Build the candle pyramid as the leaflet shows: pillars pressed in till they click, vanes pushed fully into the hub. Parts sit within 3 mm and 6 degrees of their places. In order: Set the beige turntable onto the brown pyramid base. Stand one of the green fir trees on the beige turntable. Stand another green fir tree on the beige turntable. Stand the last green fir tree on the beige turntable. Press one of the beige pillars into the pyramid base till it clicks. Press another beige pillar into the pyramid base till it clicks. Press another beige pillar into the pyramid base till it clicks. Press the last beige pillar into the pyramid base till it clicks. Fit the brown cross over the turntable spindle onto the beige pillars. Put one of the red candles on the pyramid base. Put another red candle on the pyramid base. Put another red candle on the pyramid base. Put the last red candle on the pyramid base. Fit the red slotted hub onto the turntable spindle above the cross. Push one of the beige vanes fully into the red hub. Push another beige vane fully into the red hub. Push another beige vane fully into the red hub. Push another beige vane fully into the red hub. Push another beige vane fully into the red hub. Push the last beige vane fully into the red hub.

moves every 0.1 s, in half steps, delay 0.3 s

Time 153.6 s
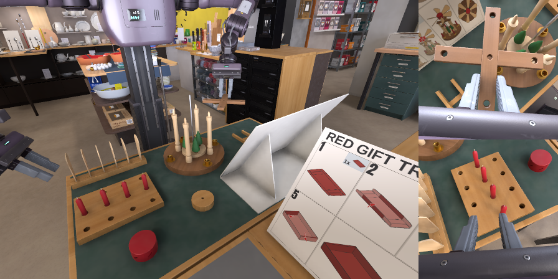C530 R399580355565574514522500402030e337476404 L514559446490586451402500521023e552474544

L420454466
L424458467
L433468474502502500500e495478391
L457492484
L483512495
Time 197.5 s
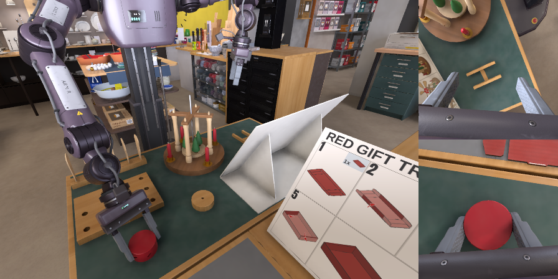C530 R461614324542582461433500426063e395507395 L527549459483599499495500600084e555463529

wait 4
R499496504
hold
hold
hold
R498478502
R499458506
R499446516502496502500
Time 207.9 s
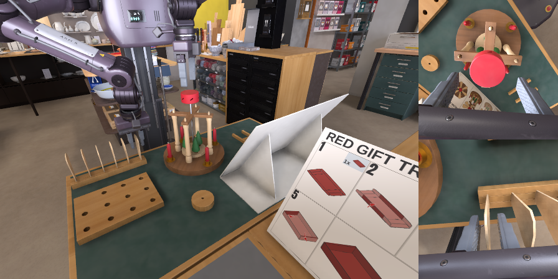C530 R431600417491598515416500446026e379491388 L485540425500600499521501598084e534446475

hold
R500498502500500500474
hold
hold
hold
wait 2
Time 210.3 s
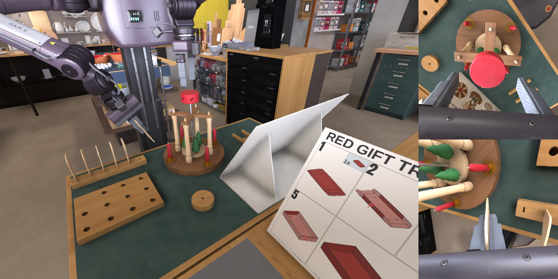C530 R442580417547585525439551440002e346482398 L485540425500600499522501598084e534446475

R525454502509492452500
R525454504506492450500
R525454504506492450500
R525452504507492452500
R525452504507492454500
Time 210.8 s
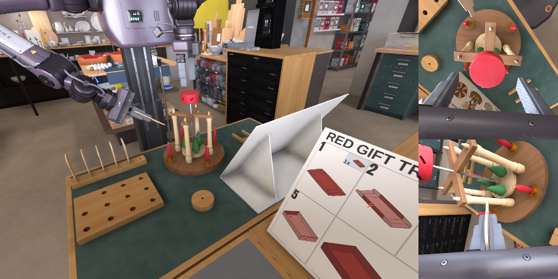C530 R449569417575557534470574440002e338481404 L485540425500600499521501598084e534447475

R525454506507492454500e522522486
R526458508508494458500e530526483
R530474512504496475500
R530490513500498490500
R520496509
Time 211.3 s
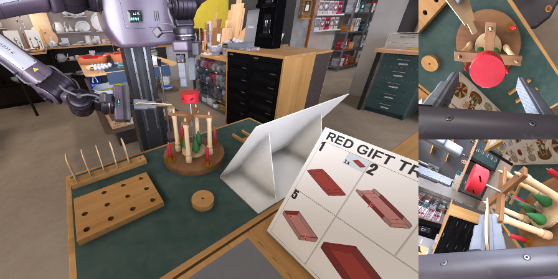C530 R456556418589517542511582444002e340485404 L485540425500600499521501598084e534447475

R507500505
hold
hold
L500514502500494500500
L500528502500490500500
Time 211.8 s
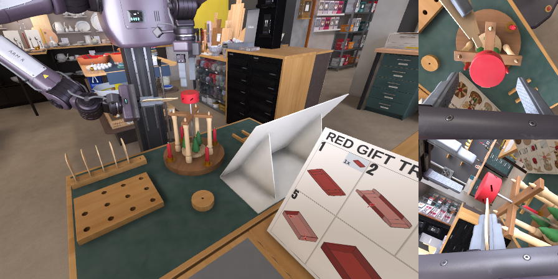C530 R461554419589509544518582445002e344489401 L485540425500600499521501598084e534447475

L500534502500490500500
R501498504 L502532502500490500500
L500528502
L501522504
L501512504500500500500
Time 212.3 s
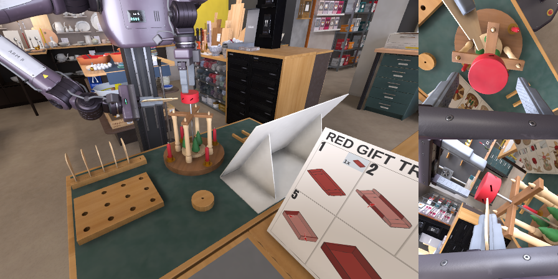C530 R461554419589510544518582445002e344489401 L485547425500600500515500599084e534450473

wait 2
L501498504500500500460
L501498504500500500460
L501498504500500500460
hold
L500500502500500500460
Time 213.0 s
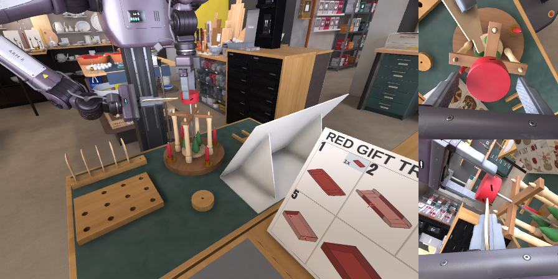C530 R461554419589510544518582445002e344489401 L485551425500600500513500599084e534453472

L500500502500500500490
L501500504500500500490
L501500504498500500490
hold
L501500504500500500500
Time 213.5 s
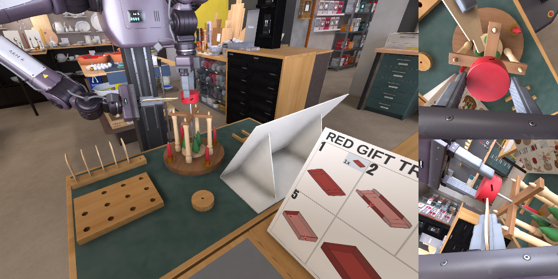C530 R461554419589510544518582445002e344489401 L485551425500600500513500599063e534453472

hold
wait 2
L500500502500510500500
L500500502500522500500
L501500504500530500500
L501500504500536500500
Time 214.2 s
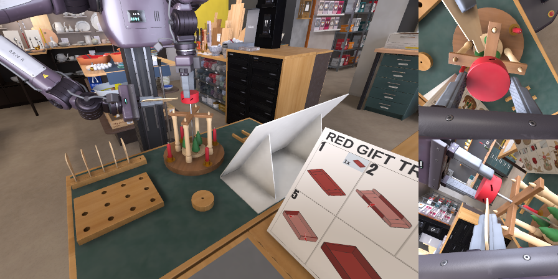C530 R461554419589510544518582445002e344489401 L485551425500600500514500599063e534452472

L501500504500538500500
L498500502500536500500
L498500502498530500500
L501500504498522500500
L501500504500512500500
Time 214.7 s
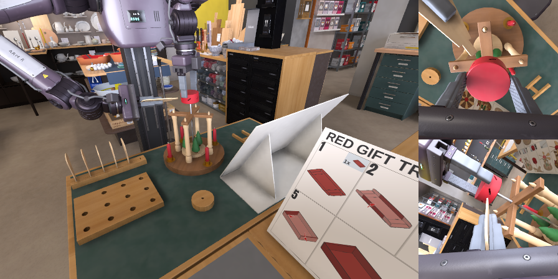C530 R461554419589510544518582445002e344489401 L485551425500600500545500590063e533450471

hold
hold
R500498502
R502496498
R503494495500498500500
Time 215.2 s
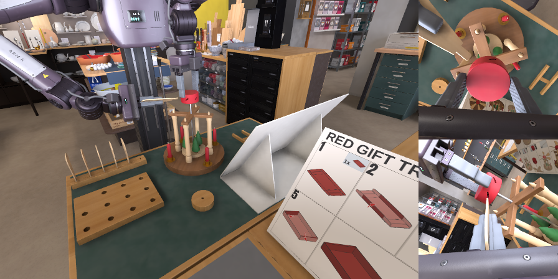C530 R461554419589510544518582445002e344489401 L484551425500600500557500582063e532450471

R503494495500496502500
R506496499
R510498502
R511498506
R511498506
